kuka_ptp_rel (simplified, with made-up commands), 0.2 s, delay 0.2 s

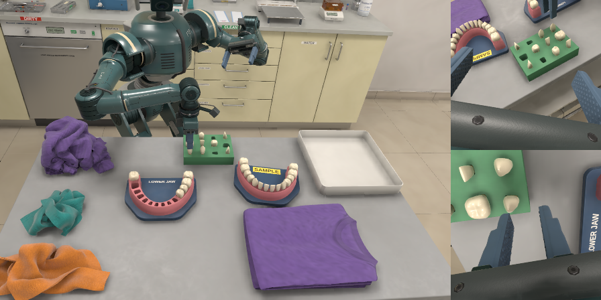R joints 86 57 -78 109 -90 98 3, 435 -256 103, 1 1 -100, 76 -65 0, 30. L joints 52 45 -21 136 -92 73 -17, 372 73 275, 36 -82 -44, -90 -18 -39, 110. Torso joints 319. Base. Camera 1112 -986 870, -45 64 -62, 77 63 8

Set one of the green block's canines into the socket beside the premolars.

R: PTP_REL {A1 -0.14, A2 0.00, A3 -0.04, A4 0.28, A5 -0.09, A6 -0.14, A7 0.64}
